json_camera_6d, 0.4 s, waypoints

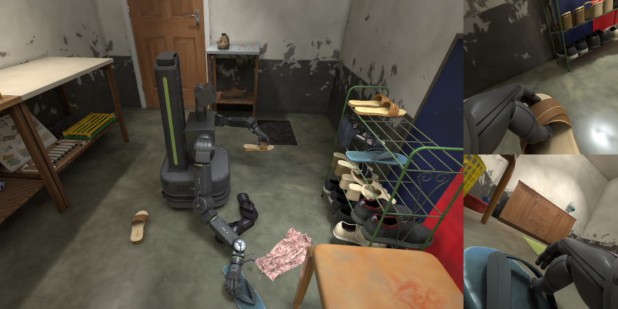R 22 625 1126, 4 99 -16, -34 -14 -93, 24, tips 13 22 105, 18 57 105, 3 58 106, -10 58 102, -23 61 92. L 240 -67 1880, 5 98 19, -100 4 5, 30, tips 13 -19 104, 17 -65 105, 3 -58 104, -11 -59 101, -23 -69 91. Base. Camera 1166, 1 -85 -53
{"right": {"position": [0.022, 0.625, 1.126], "rotation": [0.939, -0.095, -0.331, -0.342, -0.140, -0.929], "gripper": 0.024, "thumb": [0.013, 0.022, 0.105], "index": [0.018, 0.057, 0.105], "middle": [0.003, 0.058, 0.106], "ring": [-0.010, 0.058, 0.102], "little": [-0.023, 0.061, 0.092]}, "left": {"position": [0.240, -0.067, 1.880], "rotation": [-0.043, 0.197, -0.980, -0.998, 0.039, 0.051], "gripper": 0.030, "thumb": [0.013, -0.019, 0.104], "index": [0.017, -0.065, 0.105], "middle": [0.003, -0.058, 0.104], "ring": [-0.011, -0.059, 0.101], "little": [-0.023, -0.069, 0.091]}, "base": [0.000, 0.000, 0.000]}

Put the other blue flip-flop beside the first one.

{"right": {"position": [0.023, 0.630, 1.126], "rotation": [0.938, -0.096, -0.332, -0.343, -0.138, -0.929], "gripper": 0.010, "thumb": [0.013, 0.029, 0.105], "index": [0.018, 0.050, 0.105], "middle": [0.003, 0.050, 0.105], "ring": [-0.010, 0.048, 0.102], "little": [-0.023, 0.053, 0.092]}, "left": {"position": [0.240, -0.067, 1.880], "rotation": [-0.042, 0.196, -0.980, -0.998, 0.037, 0.050], "gripper": 0.015, "thumb": [0.013, -0.026, 0.102], "index": [0.017, -0.060, 0.105], "middle": [0.003, -0.058, 0.104], "ring": [-0.010, -0.055, 0.101], "little": [-0.023, -0.068, 0.092]}, "base": [0.000, 0.000, 0.000]}
